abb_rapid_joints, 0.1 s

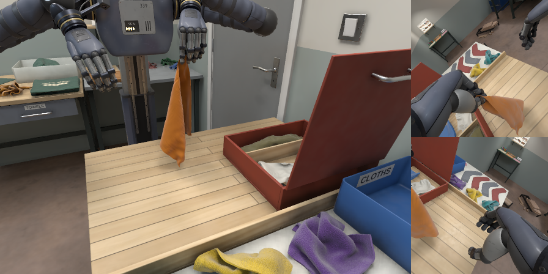R joints 52 56 -45 131 59 -80 56, 464 -160 1127, -5 22 -97, 98 19 -1, 48, tips 15 15 124, 21 79 125, 4 78 125, -12 79 122, -28 81 109. L joints 76 38 -65 130 56 -92 69, 454 60 1168, 1 -9 -100, -96 27 -4, 0, tips 16 -46 123, 22 -54 127, 4 -45 125, -12 -47 121, -28 -49 109. Torso joints 809. Base. Camera 1165 -195 1304, -81 37 -46, 41 91 1
T_ROB_R: MoveAbsJ [52.4,55.7,-45.1,130.6,59.4,-80.5,55.8], vmax, fine, tool0;
T_ROB_R: g_MoveTo 48.2;
T_ROB_R: Set_thumb [15.2,15.1,124.4];
T_ROB_R: Set_index [20.9,78.5,125.5];
T_ROB_R: Set_middle [3.8,78.2,125.4];
T_ROB_R: Set_ring [-12.3,78.7,121.6];
T_ROB_R: Set_little [-27.9,80.5,109.0];
T_ROB_L: MoveAbsJ [76.4,37.6,-65.1,129.9,56.1,-92.2,68.9], vmax, fine, tool0;
T_ROB_L: g_MoveTo 0.0;
T_ROB_L: Set_thumb [16.0,-46.4,123.3];
T_ROB_L: Set_index [22.3,-53.6,126.7];
T_ROB_L: Set_middle [3.7,-45.0,124.5];
T_ROB_L: Set_ring [-12.3,-47.3,121.4];
T_ROB_L: Set_little [-27.9,-49.2,109.4];
Set_torso [808.9];
Set_base [0.0,0.0,0.0];

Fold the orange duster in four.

T_ROB_R: MoveAbsJ [47.5,59.7,-42.9,129.4,62.1,-72.9,53.2], vmax, fine, tool0;
T_ROB_R: g_MoveTo 48.1;
T_ROB_R: Set_thumb [15.0,15.3,124.4];
T_ROB_R: Set_index [21.0,78.5,125.5];
T_ROB_R: Set_middle [3.9,78.9,124.8];
T_ROB_R: Set_ring [-12.7,78.3,121.9];
T_ROB_R: Set_little [-27.9,80.6,109.0];
T_ROB_L: MoveAbsJ [76.0,39.1,-64.1,129.2,59.3,-87.3,59.9], vmax, fine, tool0;
T_ROB_L: Set_thumb [20.2,-78.0,105.3];
T_ROB_L: Set_index [19.1,-28.5,115.0];
T_ROB_L: Set_middle [5.2,-36.6,119.5];
T_ROB_L: Set_ring [-12.3,-47.3,121.5];
T_ROB_L: Set_little [-27.8,-49.7,109.4];
Set_base [0.2,0.0,0.0];
